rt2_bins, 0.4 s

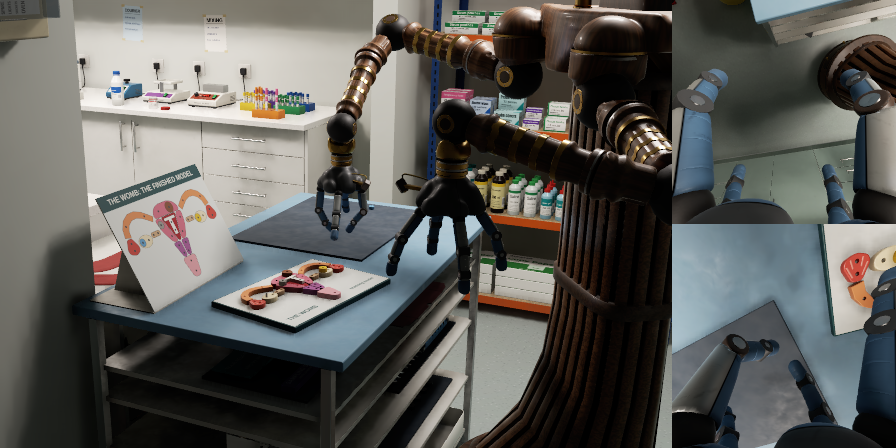R 550 -324 90, 0 0 -100, 95 -30 0, 27, tips 0 -23 178, 144 0 159, 0 23 178, -142 0 161. L 479 431 234, 0 0 -100, -2 -100 0, 195, tips 0 110 179, 110 0 179, 0 -110 179, -110 0 179. Base. Camera 964 1904 774, -17 -94 -29, -98 17 1

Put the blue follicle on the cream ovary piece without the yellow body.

0 93 45 128 128 128 124 220 128 128 128 128 128 128 128 128 128 128 128 128 128 128 128 128 128 128 0 128 128 128 128 128 128 128 128 128 128 128 128 128 128 128
